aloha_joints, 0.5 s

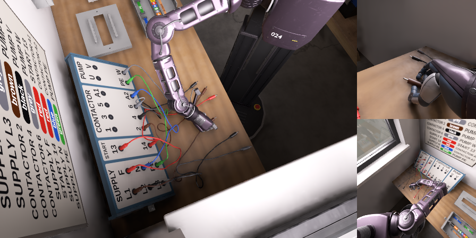R joints 65 55 -110 91 -34 33 116, 376 -138 2, -38 33 -86, 53 84 9, 10, tips 14 23 90, 14 56 92, 6 37 62, -8 34 55, -18 33 50. Torso joints 747. Base. Camera 750 -201 958, -33 -7 -94, -32 95 4
[1.130, 0.967, -1.922, 1.591, -0.591, 0.580, 2.030, 0.13, 0.014, 0.023, 0.090, 0.014, 0.056, 0.092, 0.006, 0.037, 0.062, -0.008, 0.034, 0.055, -0.018, 0.033, 0.050, 0.747, 0.000, 0.000, 0.000]

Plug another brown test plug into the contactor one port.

[1.125, 0.964, -1.921, 1.586, -0.590, 0.579, 2.025, 0.04, 0.014, 0.028, 0.090, 0.014, 0.051, 0.092, 0.006, 0.037, 0.062, -0.008, 0.034, 0.055, -0.018, 0.033, 0.050, 0.747, 0.000, 0.000, 0.000]
